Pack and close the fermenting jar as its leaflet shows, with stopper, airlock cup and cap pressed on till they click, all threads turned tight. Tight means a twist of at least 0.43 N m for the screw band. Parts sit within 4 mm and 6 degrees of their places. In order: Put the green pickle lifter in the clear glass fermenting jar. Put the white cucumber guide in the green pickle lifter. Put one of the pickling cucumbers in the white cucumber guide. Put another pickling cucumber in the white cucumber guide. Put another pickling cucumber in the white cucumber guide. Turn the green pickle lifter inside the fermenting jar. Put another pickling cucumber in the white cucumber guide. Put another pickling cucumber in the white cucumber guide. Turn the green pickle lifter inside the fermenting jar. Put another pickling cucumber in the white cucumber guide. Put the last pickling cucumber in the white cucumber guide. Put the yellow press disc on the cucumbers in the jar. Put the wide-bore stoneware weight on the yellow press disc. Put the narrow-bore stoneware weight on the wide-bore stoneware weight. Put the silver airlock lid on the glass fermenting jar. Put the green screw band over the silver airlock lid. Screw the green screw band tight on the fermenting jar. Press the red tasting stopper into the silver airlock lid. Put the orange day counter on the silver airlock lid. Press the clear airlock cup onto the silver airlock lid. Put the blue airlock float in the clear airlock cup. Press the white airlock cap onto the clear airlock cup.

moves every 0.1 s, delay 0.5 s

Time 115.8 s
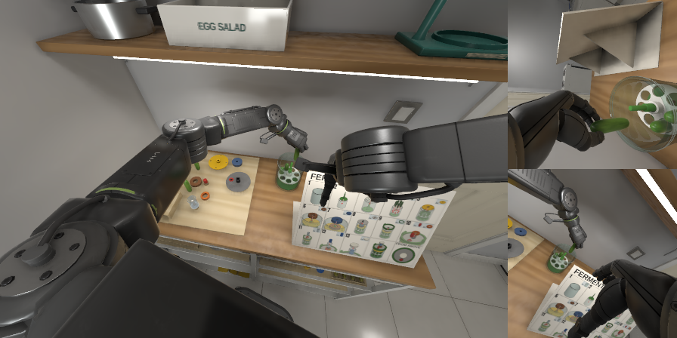C550 R543581307500600500540500591080t513490603i518589604m503590605r489590602l476588586e594503253 L546622381533583544421499561015t513475604i520447605m505449605r491465551l482466546e458569331 E524549

L499518498
hold
Lt500495499
Lt500496499m499502500l501500500
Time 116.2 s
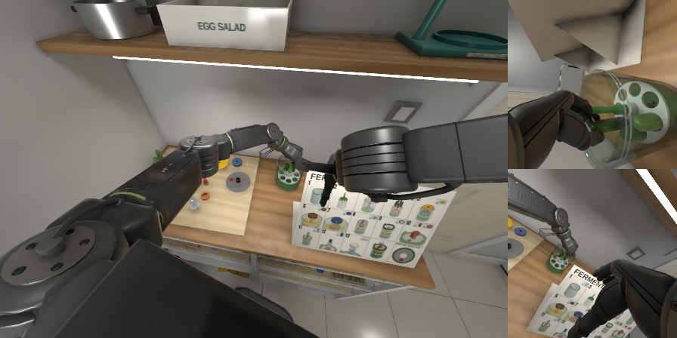C550 R543581307500600500540500591080t513490603i518589604m503590605r489590602l476588586e593503253 L546642381533584543421499561014t513474604i520447605m505449605r491465550l481466545e467581326 E524549

hold
Li500502500l501500501
Lt501496499r500500501
Lt500498500i500501500m500501500
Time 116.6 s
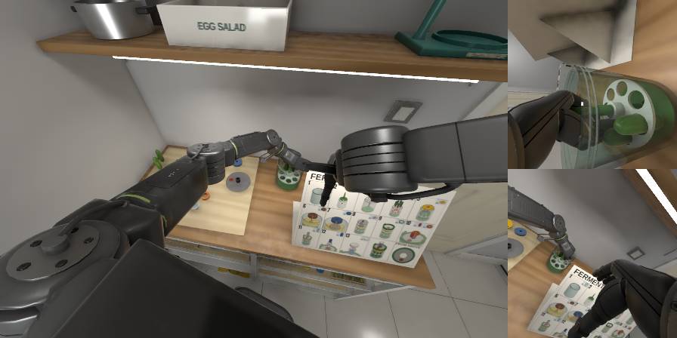C550 R543581307500600500540500591080t513490603i518589604m503590605r489590602l476588586e593503253 L546647381533584544421499561014t513475604i520447605m506449605r491465550l481466545e469583325 E524549

Lt500501500i500500499m501500500r500500499l500500499
Li500499500m500499500r500500499l500500499
Lt500502500i500498500m500498500
Lt500502500i500497500m500497500
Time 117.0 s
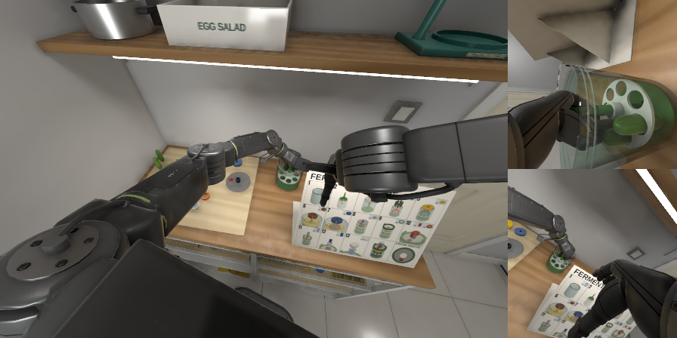C550 R543581307500600500540500591080t513490603i518589604m503590605r489590602l476588586e594503253 L546647381533584544421499561014t513475604i521446605m505449606r491465550l482466546e469583325 E524549

Lt500503500m500497500
Li500499500
hold
hold
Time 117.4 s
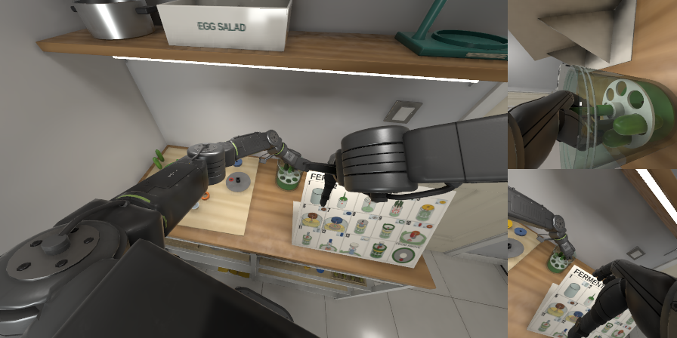C550 R543581307500600500540500591080t513490603i518589604m503590605r489590602l476588586e594503253 L546647381533584544421499561016t512476605i521446605m505448606r491465550l482466545e469583325 E524549

hold
L500493498
L500482498
L500467499t500499500m500498500r500500501l500500501
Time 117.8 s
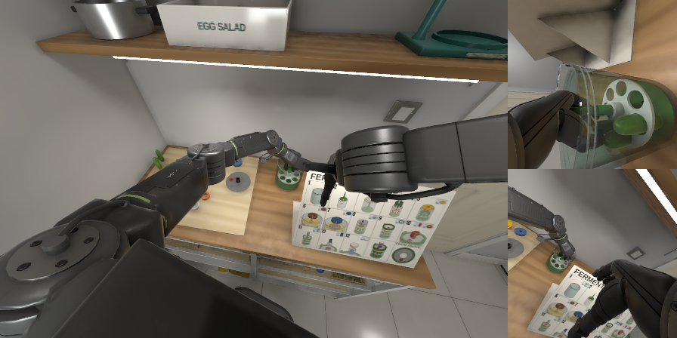C550 R543581307500600500540500591080t513490603i518589604m503590605r489590602l476588586e594503253 L546647381533584544421499561022t512479605i521443605m505445606r492465550l482466545e469583325 E524549

L499454498i499500500r500500502
L499451498m500498499e482473512
L499454498l500500501
L499466498r500500502l500500501
L499479498l500500501
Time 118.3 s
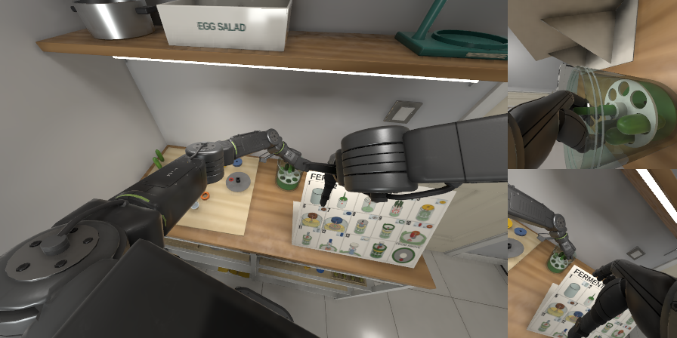C550 R543581307500600500540500591080t513490603i518589604m503590605r489590602l476588586e593503253 L546644381533584544421499561022t512479605i521444605m505445606r492465550l482466545e468583325 E524549

Ll500500501
Lr500500502l500500501
L500498499l500500501
hold
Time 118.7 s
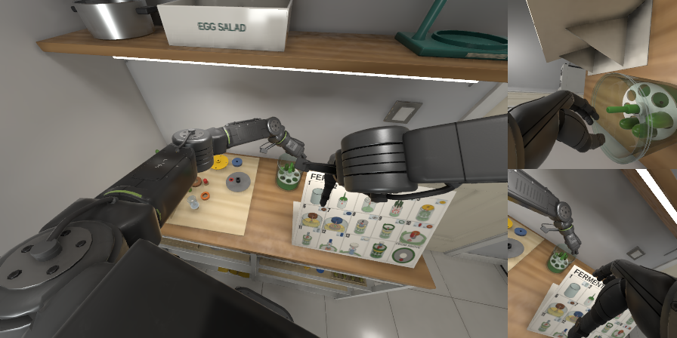C550 R543581307500600500540500591080t513490603i518589604m503590605r489590602l476588586e594503253 L546631381532584544420499561022t512478605i520443605m505443605r492465552l481466546e462575329 E524549

Lr500501501l501501502
hold
L499498497499498500500
L499497496496494502500
L498495495492490504500
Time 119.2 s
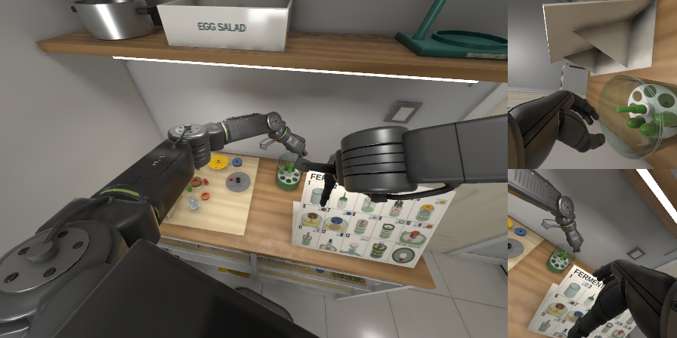C550 R543581307500600500540500591080t513490603i518589604m503590605r489590602l476588586e594503253 L546627381533584544421499561022t512478605i520443605m505443605r492466555l481466548e460572330 E524549

L497494494489486505500
L497494493486483506500
L496495493485481507500
L496497493483480507500
L496498493483480506500
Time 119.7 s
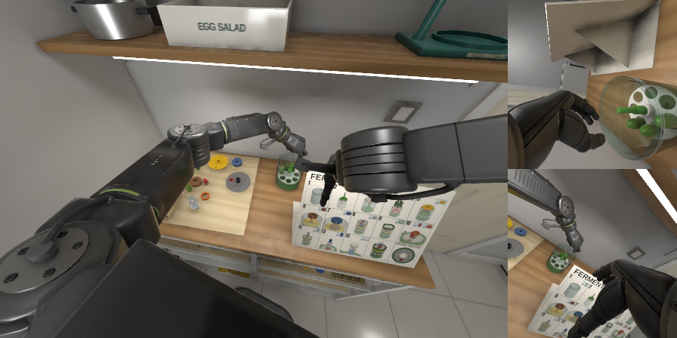C550 R543581307500600500540500591080t513490603i518589604m503590605r489590602l476588586e594503253 L546627380529586542418500557022t512478605i520443605m505443605r492467556l482467550e460572330 E524549

L496501493483480506500e508490501
L496503493483480505500
L496505493483480505500
L496506493483480504500
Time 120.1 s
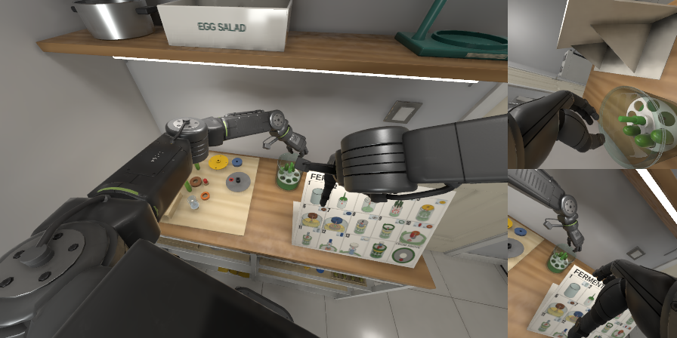C550 R543581307500600500540500591080t513490603i518589604m503590605r489590602l476588586e594503254 L544626378516593533409502541022t512478605i520443605m505443605r492467556l482467550e460568331 E524549

L496508494484483503500
L496509495487486502500
L497515496491490502500
L498525497495494501500
